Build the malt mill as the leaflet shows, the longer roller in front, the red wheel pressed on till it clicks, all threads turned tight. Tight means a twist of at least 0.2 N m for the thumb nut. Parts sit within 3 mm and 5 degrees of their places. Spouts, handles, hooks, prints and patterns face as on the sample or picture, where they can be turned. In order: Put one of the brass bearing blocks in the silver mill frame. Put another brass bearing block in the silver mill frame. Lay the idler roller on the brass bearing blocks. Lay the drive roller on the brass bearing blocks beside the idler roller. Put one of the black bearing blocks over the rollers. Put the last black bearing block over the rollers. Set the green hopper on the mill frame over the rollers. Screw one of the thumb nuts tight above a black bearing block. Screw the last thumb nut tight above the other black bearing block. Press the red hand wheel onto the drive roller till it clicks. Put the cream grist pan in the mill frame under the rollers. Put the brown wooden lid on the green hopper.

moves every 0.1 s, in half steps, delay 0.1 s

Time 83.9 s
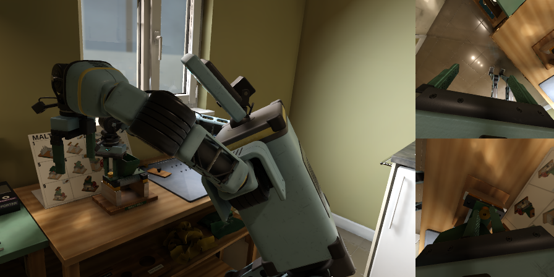C517 R415626526500600500403500524023e481575564 L422579430500600501524499597110e483536384

R498500500500606500500
R498500500500606500500
R498500502500608502500
R498500502500606502500
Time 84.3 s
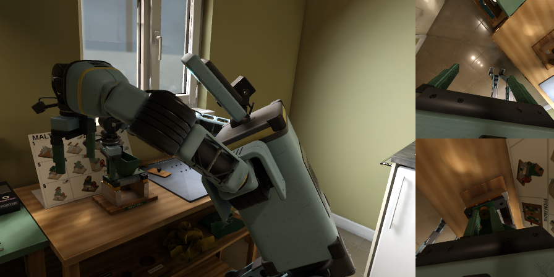C517 R415626526500600500451500587023e481574564 L422579430500600501524499597110e483536384

R498500502500606500500
R498500502500606500500
R498500502500606502500
R498500502500608502500e502488500 Le498500500
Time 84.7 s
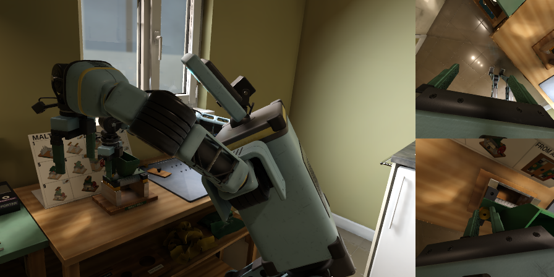C517 R415626526500600500529500596023e481573564 L422579430501600501524499597110e483536384

R498500502500606500500
R498500502500606500500
R498500502500608502500
R498500502500606500500
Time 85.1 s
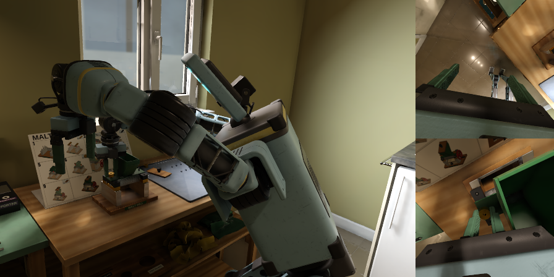C517 R415626525500600500590500545023e482571563 L422579430500600501524499597110e483536384

R498500502500606500500
R498500502500606500500
R498500502500606500500
R498500502500600500500
